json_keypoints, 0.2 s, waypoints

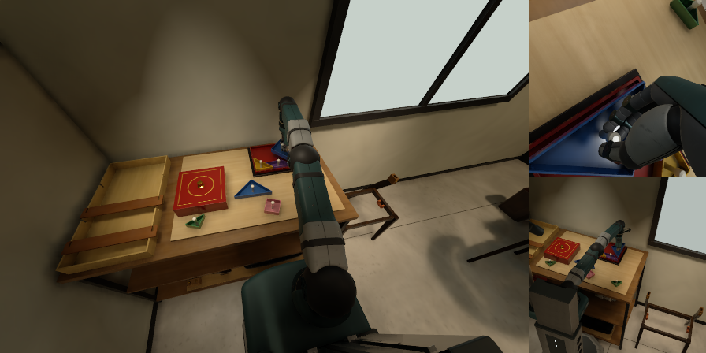R 755 -111 109, 51 17 -85, -82 -20 -53, 10, tips 15 35 125, 24 60 126, 6 61 125. Base. Camera 17 156 731, 64 -14 -75, -22 -98 0
{"arm": {"points": [694.8, -131.4, 210.0, 768.0, -107.7, 116.7, 743.0, -113.9, 100.5], "thumb": [15.3, 35.0, 124.7], "index": [23.9, 59.9, 125.6], "middle": [6.4, 60.9, 125.2]}, "base": [0.0, 0.0, 0.000]}

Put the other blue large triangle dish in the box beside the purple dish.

{"arm": {"points": [692.7, -132.5, 201.0, 763.0, -108.3, 106.2, 746.9, -112.8, 95.3], "thumb": [14.9, 36.9, 123.8], "index": [23.8, 57.8, 125.1], "middle": [6.4, 59.7, 124.8]}}
